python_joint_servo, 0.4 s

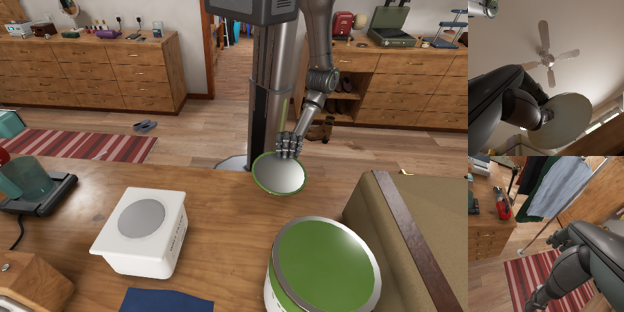R joints 41 71 119 71 -103 38, 567 -452 509, 0 0 -100, 100 0 0, 114, tips 18 -13 147, 25 124 148, 5 125 149, -15 125 145, -33 123 122. L joints -26 6 70 -157 -93 157, 279 445 66, 79 60 16, 5 20 -98, 0, tips 18 -49 147, 23 -66 150, 5 -63 149, -15 -60 144, -33 -61 130. Torso joints 933. Camera 735 789 556, -46 -59 -66, -79 62 -1
right.servo_j([0.712, 1.236, 2.078, 1.241, -1.798, 0.672])
right.gripper.move(0.114)
right.move_thumb(0.018, -0.013, 0.147)
right.move_index(0.025, 0.124, 0.148)
right.move_middle(0.005, 0.125, 0.149)
right.move_ring(-0.015, 0.125, 0.145)
right.move_little(-0.033, 0.123, 0.122)
left.servo_j([-0.462, 0.107, 1.213, -2.736, -1.621, 2.736])
left.gripper.move(0.000)
left.move_thumb(0.018, -0.049, 0.147)
left.move_index(0.023, -0.066, 0.150)
left.move_middle(0.005, -0.063, 0.149)
left.move_ring(-0.015, -0.060, 0.144)
left.move_little(-0.033, -0.061, 0.130)
torso.move(0.933)

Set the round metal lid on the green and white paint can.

right.servo_j([0.712, 1.235, 2.077, 1.240, -1.799, 0.671])
left.servo_j([-0.547, 0.124, 1.637, -2.666, -1.368, 2.486])
left.move_thumb(0.021, -0.076, 0.134)
left.move_index(0.023, -0.045, 0.141)
left.move_middle(0.005, -0.056, 0.146)
left.move_ring(-0.015, -0.058, 0.143)
left.move_little(-0.032, -0.062, 0.130)
